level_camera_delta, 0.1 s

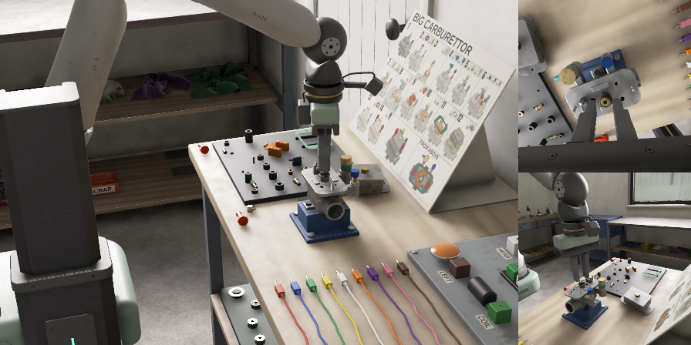R 93 664 1393, 0 100 0, -2 0 -100, 21. Camera 1649, -2 44 90, 100 3 0

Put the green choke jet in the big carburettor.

R487489515500515500500
